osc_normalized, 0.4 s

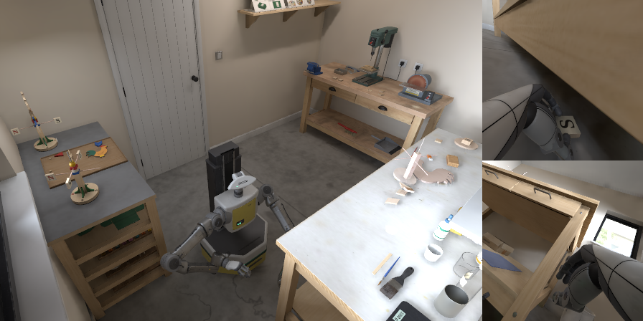R 436 -227 365, 75 30 -59, 56 17 81, 23, tips 15 31 134, 25 70 135, 7 71 135, -11 43 71. L 724 78 13, 72 -27 -64, -35 -94 -1, 22, tips 15 -23 122, 17 -77 123, 7 -47 71, -11 -44 64. Base. Camera 1239 -931 2081, -63 51 -59, 62 78 0

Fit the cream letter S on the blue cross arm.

[0.000, 0.000, 0.000, 0.000, 0.000, 0.000, 0.55, 0.000, 0.000, 0.000, 0.000, 0.000, 0.000, 0.000, 0.000, 0.000, 0.000, 0.000, 0.000, -0.272, 0.104, 0.090, 0.000, 0.000, 0.000, 0.86, 0.001, -0.009, -0.003, 0.000, 0.013, -0.004, 0.000, -0.003, -0.012, 0.000, -0.007, -0.018, 0.000, 0.000, 0.000]
